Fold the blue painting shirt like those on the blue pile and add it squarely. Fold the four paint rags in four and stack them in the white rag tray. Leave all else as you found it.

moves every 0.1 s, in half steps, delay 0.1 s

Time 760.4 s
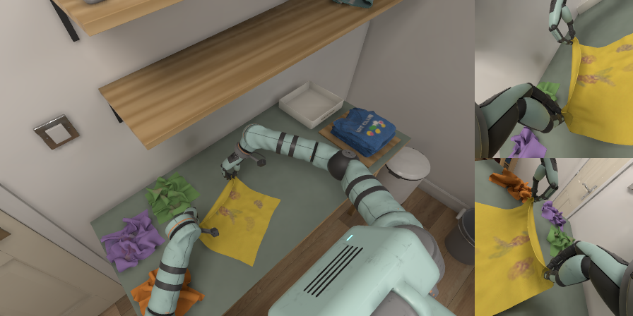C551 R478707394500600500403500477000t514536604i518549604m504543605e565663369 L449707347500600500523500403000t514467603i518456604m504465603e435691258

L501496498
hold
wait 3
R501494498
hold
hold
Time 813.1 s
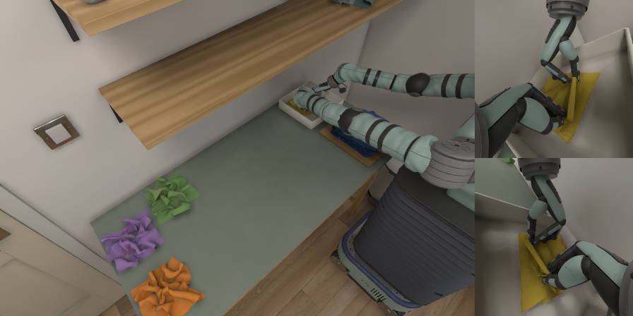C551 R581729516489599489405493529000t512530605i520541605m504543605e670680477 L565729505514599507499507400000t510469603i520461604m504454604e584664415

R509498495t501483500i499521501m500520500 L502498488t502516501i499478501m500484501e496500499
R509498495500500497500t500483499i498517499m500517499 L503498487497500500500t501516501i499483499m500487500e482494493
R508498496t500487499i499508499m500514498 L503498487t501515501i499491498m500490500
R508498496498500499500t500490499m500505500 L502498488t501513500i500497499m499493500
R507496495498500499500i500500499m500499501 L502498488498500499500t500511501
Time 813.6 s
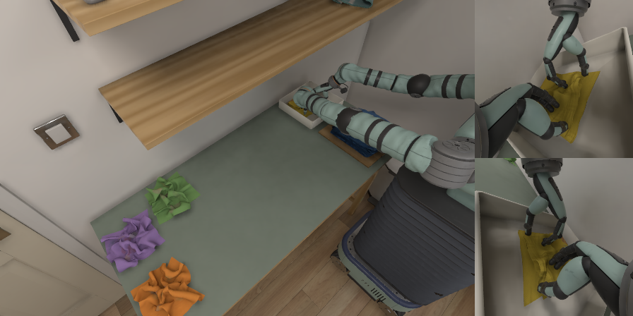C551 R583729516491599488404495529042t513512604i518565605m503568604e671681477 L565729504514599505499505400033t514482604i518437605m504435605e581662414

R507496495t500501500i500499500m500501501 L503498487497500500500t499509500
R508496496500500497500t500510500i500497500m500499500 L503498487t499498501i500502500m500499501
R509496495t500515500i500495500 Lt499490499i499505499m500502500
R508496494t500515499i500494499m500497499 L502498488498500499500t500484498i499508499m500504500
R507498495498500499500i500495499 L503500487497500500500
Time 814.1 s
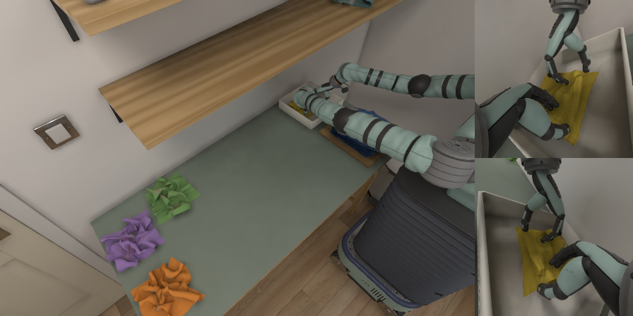C551 R585729515493599488404497529033t513518604i518561605m504568605e673682478 L565729502514599503499503400031t514481604i518440605m503434605e578660412

R507498495m500497500 L503498490m500504500
R507492495t500501500i500499500 L503494490t500498500m500504500
R507488495501500498500t500498501 L505490488t499502501i500499500
R507484495t500497501i500501501 L506484490t499504501
R508480494m500499500 L506478490i500499501
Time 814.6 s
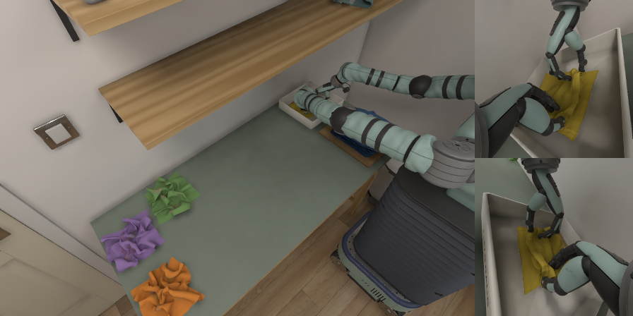C551 R586728515494599488404498529025t513524603i518558604m504565605e675683478 L565728501514599502499502400017t514472603i517445604m503439605e574657410

R509482492t500492501i500505501m500498501 L506480490t499503501i500499501
R508486494t500491500i500506500m500500501 L505486491t499510501i501493501m500498501
Rt500492500i500505500 L505490494
Rm500501500
hold
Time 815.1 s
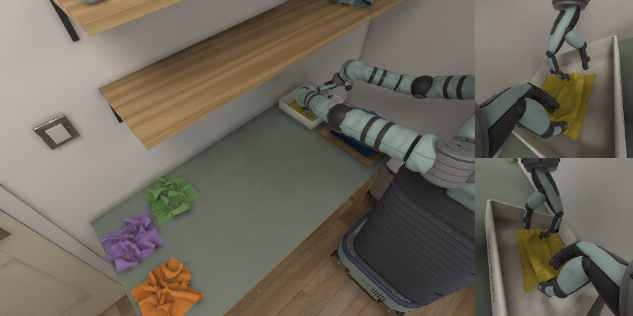C551 R587725514494599488404498529037t513515604i518564605m504564606e677684479 L566725499514599502499502400031t512482604i518438605m503437605e572653409

hold
R501490498502500504500 L501492496503500503500
R500486500505498507500 L501486496507500504500
R502482501506496508500 L500480494510498503500
R502476501509496511500 L500476494515496504500
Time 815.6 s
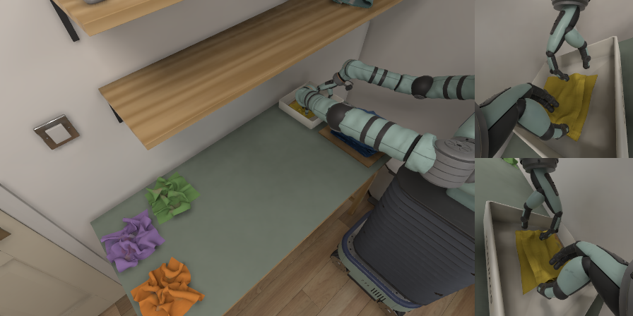C551 R587723514491599490404494528038t513514604i518564605m504565606e678685479 L565724500512599506499506400034t512483604i518437605m503437605e569651407

R500472503511496515500 L500470494518498507500
R500470503513496516500 L500468494518498507500
R502470504513496516500 L500468494519496505500
R502470504513496516500 L500468494520496507500
R500468503513498516500 L500466494519498508500
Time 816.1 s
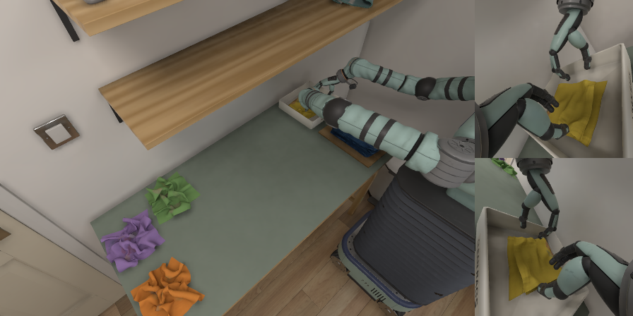C551 R586716516478597500405478523038t513514604i518564605m504565606e684688480 L564716499505597523502523403034t512483604i518437605m503437605e565640404

R503468503514498514500 L498466496517500511500e503468500
R505466504515500513500 L497466497515500513500e501476498
R503466505517500511500 L497464497517500514500e498480496
R502466504518500513500 L497464497518500513500e495486493
R503466503515500513500 L497468497517500511500e492494491
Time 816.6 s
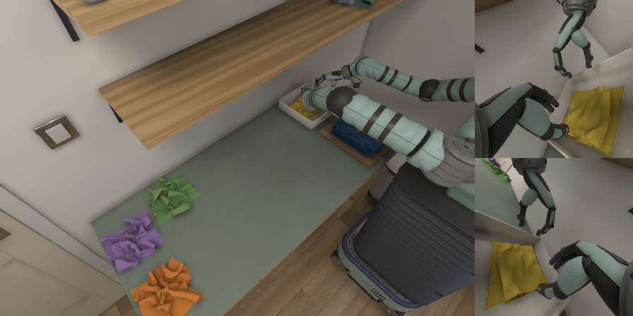C551 R586708518465593514409463517038t513514604i518564605m504565606e688691480 L562707500494592539498538408034t512483604i518437605m503437605e565630403

R504478501509500508500 L498478499509500508500e495500493
hold
hold
hold
hold
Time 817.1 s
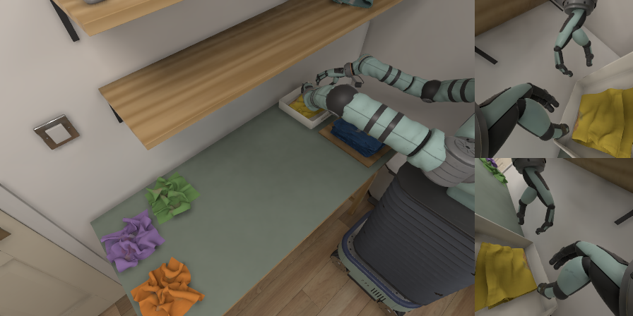C551 R586704519461590519411458515038t513514604i518564605m504565606e689691480 L562704500490589544497543410034t512483604i518437605m503437605e565630402

hold
R501496498
L503496500
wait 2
L501496498
R500496497
R501490498503500503500 L500488497505500504500
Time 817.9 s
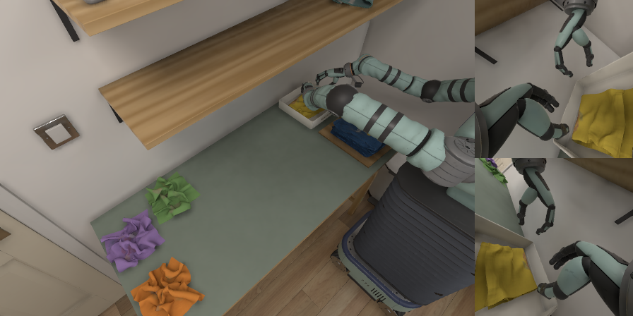C551 R586704519461590519411458515038t513514604i518564605m504565606e689691480 L562704500490589544497543410034t512483604i518437605m503437605e565630402

R503476500511500509500 L498476496512500507500e491502489
R504468501514500512500 L498468493514500509500e483504483
R506466500514500512500 L498466490514500509500e483502480
R509466492509502508500 L500466484509498505500e484494479
R514462483502504504500 L503464474e483484473
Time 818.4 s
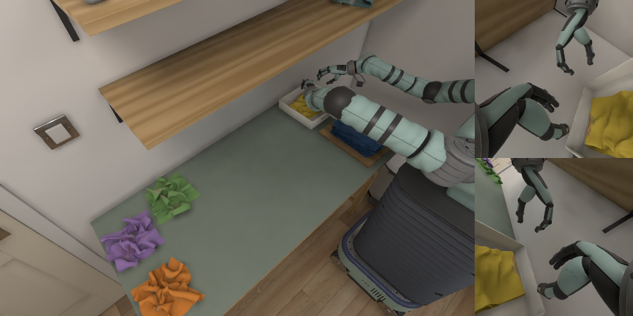C551 R587697520453584528415449511038t513514604i518564605m504565606e692693480 L561696499484584552494552415034t512483604i518437605m503437605e561628397

R522462471499504502500 L508462460501498498500e483474467
R531460460497504500500 L512460448500496497500
R538462451496506502500 L515462439
R542464447496506502500 L518466435500496497500
R541468445497504500500 L520470433e483476449
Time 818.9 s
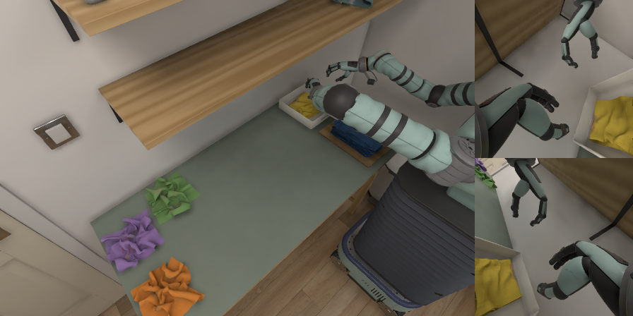C551 R596687509454584528416448517038t513514604i518564605m504565606e697697477 L564687485483584552498553415034t512483604i518437605m503437605e557617385

R541474445497504500500 L520476433498498496500
R538482448496506499500 L518482435495496496500
R534490453494506495500 L519490440493496496500
R529494456489506491500 L518494444490496494500
R525498458487506487500 L517496449485494493500
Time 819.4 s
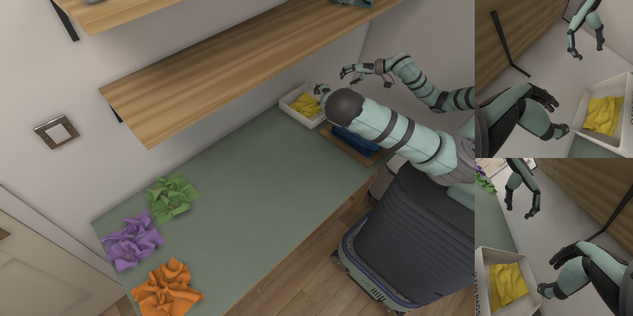C551 R606683496458587526416452524038t513514604i518564605m504565606e701702473 L569683468485586548503549413034t512483604i518437605m503437605e555610373

R523498457487506484500 L517498449481494492500e505476475
R522498456487506484500 L517500449481492492500e500482472
R519500456487506484500 L517500449481492492500e504484477
R517500454487506484500 L520502449481494492500e505482481
R517504454489506483500 L520504449481494492500e502486478
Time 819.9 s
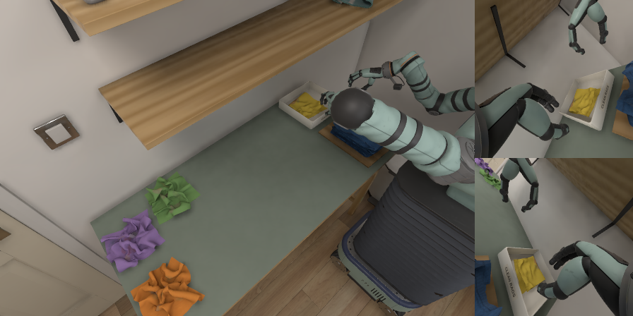C551 R612684484472595517412468534038t513514604i518564605m504565606e696702472 L574684453489594531512532406034t512483604i518437605m503437605e556604365

R514508455489506483500 L518506450480494493500e498494477
R513512456487506484500 L520512451480494493500e494504479
R512512455487506484500 L520516451481494492500e493512484
R510516454487506484500 L519516453482494493500e493508484
R509516458489506485500e488496498 L519516456484494494500e496504492
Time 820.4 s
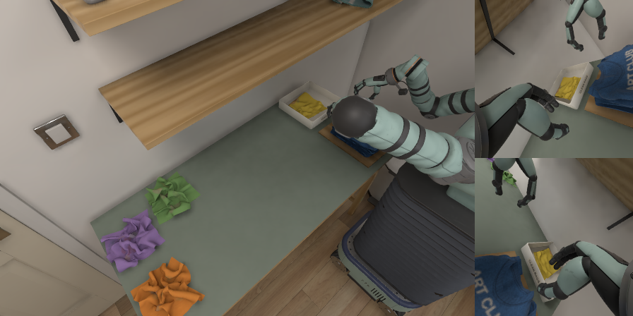C551 R616688471488599508410486542038t513514604i518564605m504565606e689704467 L579688439495599514520514403034t512483604i518437605m503437605e554605359

R508516465492504488500e498492512 L518516463487494494500e495506496
R506512477494504492500 L515512473488496495500e497510500
R504508485495502496500 L509508484
R504502493497500497500
hold
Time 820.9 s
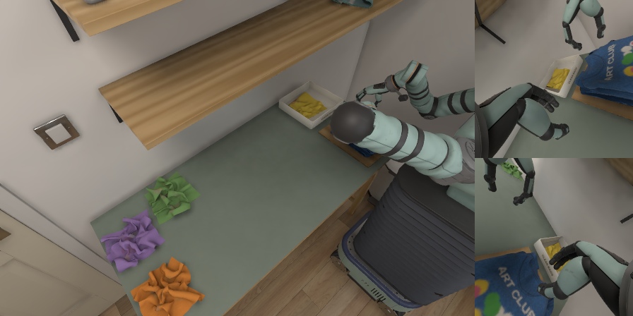C551 R617692465495600503411494545038t513514604i518564605m504565606e689703467 L582692433498600506523506403034t512483604i518437605m503437605e553607357

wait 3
L503498500
R503498500
L503498500
hold
hold
Re504496508
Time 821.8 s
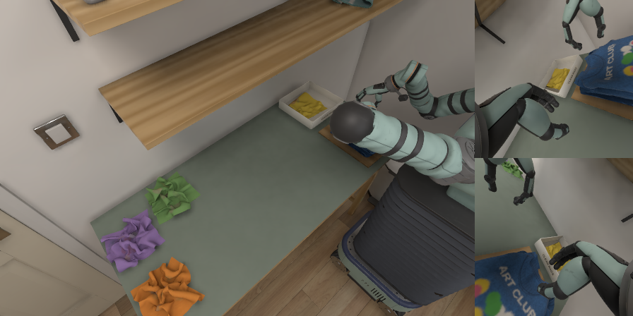C551 R617692465495600503411495545038t513514604i518564605m504565606e689703467 L582692433498600506523506403034t512483604i518437605m503437605e553607358

Re518474541
Re530448573
Re534430581
Re531422575
Re527416567
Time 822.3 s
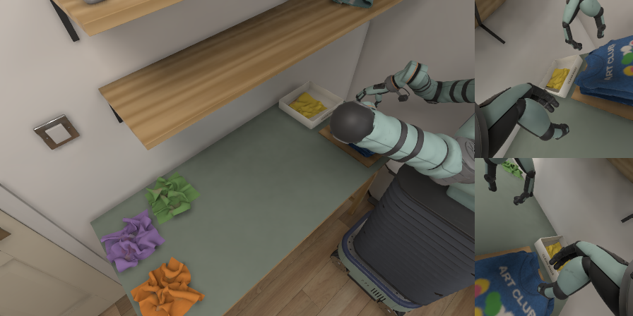C551 R617692465495600503411494545038t513514604i518564605m504565606e695689484 L582692433498600506523506403034t512483604i518437605m503437605e553607358

Re523416556
R503496500e514444533
hold
hold
hold
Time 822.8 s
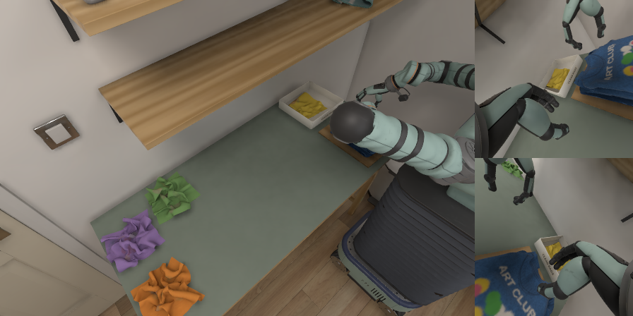C551 R617692465495600503411495545038t513514604i518564605m504565606e698677492 L582692433498600506523506403034t512483604i518437605m503437605e553607358

hold
B500503500
B499509500
B499515500
L497498495 B499520500
B498524500
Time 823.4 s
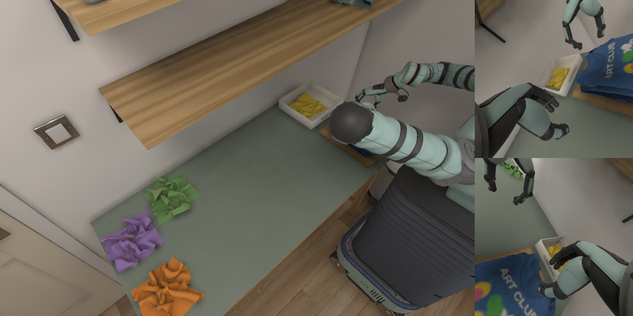C551 R614692463495600502411494545038t513514604i518564605m504565606e694677488 L579692430498600505523506403034t512483604i518437605m503437605e549607354

B497529500
B497535500
B498540499
B497543499
B496548500
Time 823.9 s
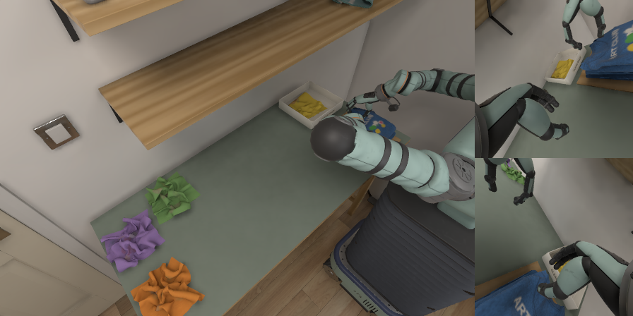C551 R601692450495600502411494545038t513514604i518564605m504565606e679677474 L566692418498600505523506403034t512483604i518437605m503437605e534607340

B496552500
B496555500
B496559500
B496562500
B495564499
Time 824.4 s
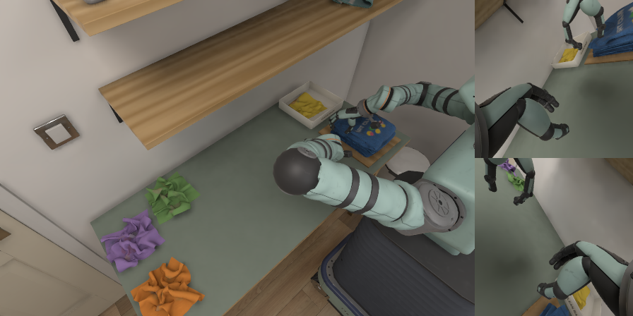C551 R578692429495600502411495545038t513514604i518564605m504565606e656677453 L543692397498600505523506403034t512483604i518437605m503437605e511607319

B495567499
B495569500
B495571500
B495571500
B495572500
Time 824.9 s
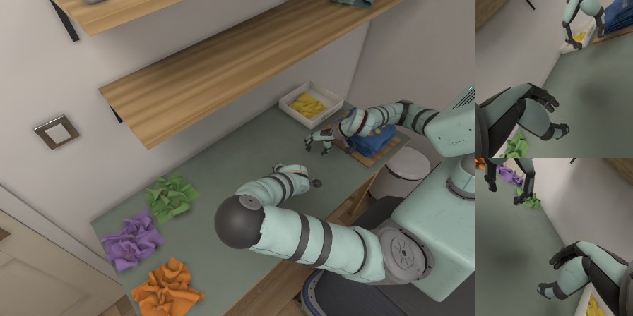C551 R550692403495600503411495545038t513514604i518564605m504565606e628677427 L515692371498600506522506403034t512483604i518437605m503437605e483607293

B494573499
B494573499
B495572500
B495571500
B495570500
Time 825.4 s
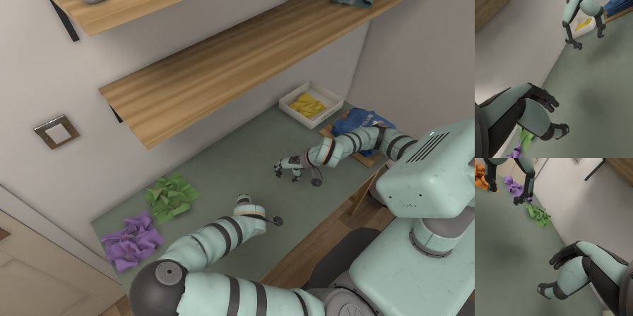C551 R520692375495600503411495545038t513514604i518564605m504565606e599677399 L485692343498600506522506403034t512483604i518437605m503437605e453607266

B495568499
B495566499
B495564500
B496562500
B496559500
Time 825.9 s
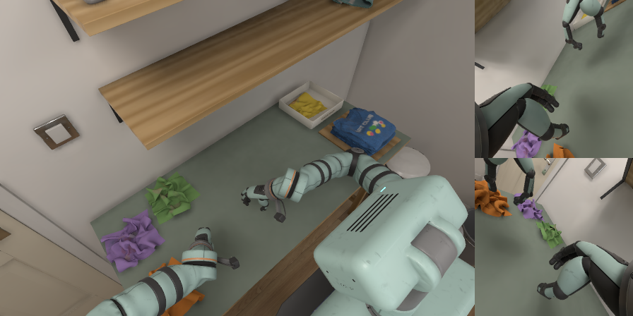C551 R493692350495600503411495546038t513514604i518564605m504565606e572677375 L458692318498600506522506403034t512483604i518437605m503437605e426607241

B496555500
B496551500
B496547499
B497542499
B497538500
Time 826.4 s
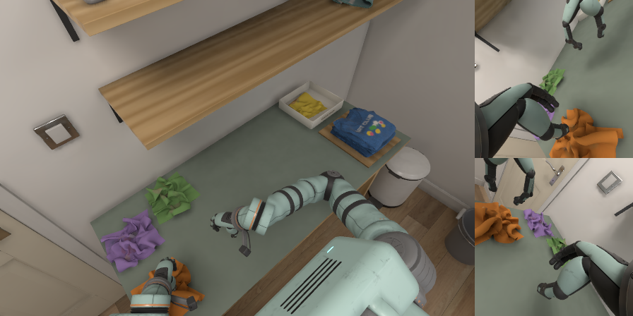C551 R472692331495600503411495546038t513514604i518564605m504565606e552677356 L436692299498600506522506403034t512483604i518437605m503437605e406607223

B497534500
B498529500
B499524500
B499519500
B499513500
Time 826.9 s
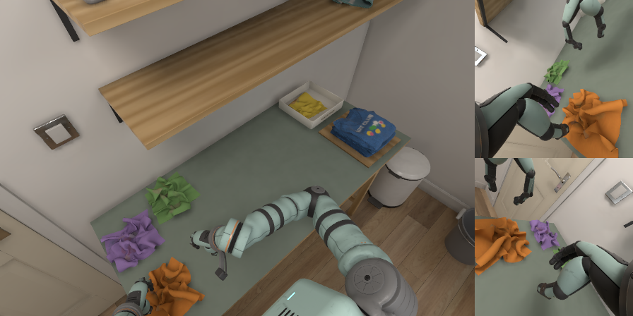C551 R459692320495600503411495546038t513514604i518564605m504565606e540677346 L424692288498600506522506403034t512483604i518437605m503437605e394607212

B499508500
hold
hold
hold
hold
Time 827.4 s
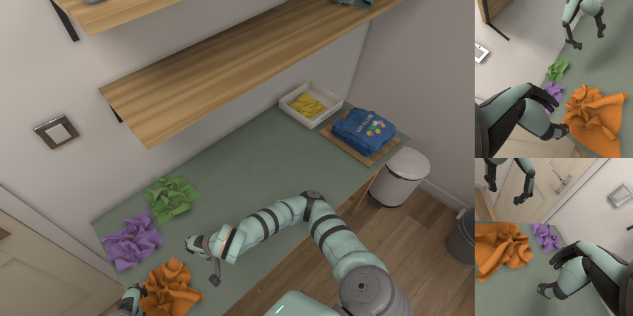C551 R458692318495600503411495546038t513514604i518564605m504565606e539677344 L422692286498600506522506403034t512483604i518437605m503437605e393607211

hold
hold
hold
hold
R501498498m500499499 L503498500t501500500i500501500m500501500
